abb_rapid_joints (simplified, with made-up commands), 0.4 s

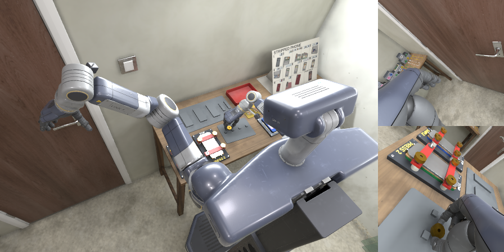R joints 50 41 -61 74 71 -87 -77, 478 -201 880, 0 0 -100, 8 100 0, 10, tips 15 29 124, 16 65 125, 6 43 70, -10 41 63, -21 40 56. L joints 10 107 44 73 -73 -107 -26, 423 527 1367, 0 0 -100, -59 -80 0, 96, tips 15 12 123, 21 -106 124, 4 -106 125, -13 -107 122, -28 -104 102. Torso joints 657. Base. Camera -95 392 1919, 53 -29 -80, -44 -90 4
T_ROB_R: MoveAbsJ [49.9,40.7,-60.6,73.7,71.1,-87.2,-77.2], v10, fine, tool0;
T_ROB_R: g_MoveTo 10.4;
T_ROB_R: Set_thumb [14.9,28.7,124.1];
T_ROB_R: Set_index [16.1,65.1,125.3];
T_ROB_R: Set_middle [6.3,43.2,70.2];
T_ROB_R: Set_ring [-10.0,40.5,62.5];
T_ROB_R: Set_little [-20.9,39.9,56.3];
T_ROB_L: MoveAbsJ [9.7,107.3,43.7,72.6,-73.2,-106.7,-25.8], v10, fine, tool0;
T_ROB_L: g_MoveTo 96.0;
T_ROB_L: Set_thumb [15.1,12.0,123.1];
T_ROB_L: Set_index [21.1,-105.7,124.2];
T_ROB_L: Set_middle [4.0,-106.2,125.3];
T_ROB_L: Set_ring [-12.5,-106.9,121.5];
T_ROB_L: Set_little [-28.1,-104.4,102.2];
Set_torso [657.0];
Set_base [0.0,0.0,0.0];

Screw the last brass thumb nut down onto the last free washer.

T_ROB_R: MoveAbsJ [51.8,40.6,-61.2,83.6,70.1,-88.3,-65.3], v150, fine, tool0;
T_ROB_R: g_MoveTo 0.0;
T_ROB_R: Set_thumb [16.4,40.2,121.3];
T_ROB_R: Set_index [17.4,53.8,122.3];
T_ROB_R: Set_middle [6.5,43.2,66.0];
T_ROB_R: Set_ring [-9.9,40.4,58.4];
T_ROB_R: Set_little [-20.7,39.6,53.4];
T_ROB_L: MoveAbsJ [9.7,107.2,43.7,72.8,-73.2,-106.7,-26.0], v10, fine, tool0;
Set_torso [657.9];
Set_base [0.1,0.1,0.0];
